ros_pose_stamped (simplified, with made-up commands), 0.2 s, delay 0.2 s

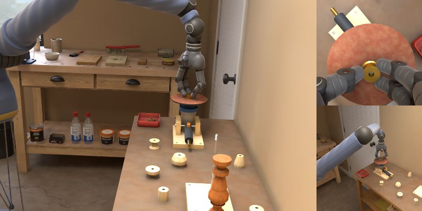R 488 -895 1052, 0 1 -100, 14 99 1, 16, tips 0 -19 176, 15 19 178, -15 19 178. Base. Camera -795 -1697 1504, 76 57 -32, 61 -79 4
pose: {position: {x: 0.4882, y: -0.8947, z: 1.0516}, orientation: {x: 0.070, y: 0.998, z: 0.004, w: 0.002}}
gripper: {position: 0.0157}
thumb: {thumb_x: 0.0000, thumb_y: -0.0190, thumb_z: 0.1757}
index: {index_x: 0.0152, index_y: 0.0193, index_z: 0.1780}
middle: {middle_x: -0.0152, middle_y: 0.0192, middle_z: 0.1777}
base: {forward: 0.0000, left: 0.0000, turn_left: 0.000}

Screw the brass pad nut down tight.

pose: {position: {x: 0.4868, y: -0.8931, z: 1.0508}, orientation: {x: 0.461, y: 0.888, z: -0.003, w: 0.004}}
gripper: {position: 0.0010}
thumb: {thumb_x: 0.0000, thumb_y: 0.0122, thumb_z: 0.1587}
index: {index_x: 0.0152, index_y: -0.0083, index_z: 0.1651}
middle: {middle_x: -0.0152, middle_y: -0.0062, middle_z: 0.1666}
base: {forward: 0.0001, left: 0.0000, turn_left: 0.000}
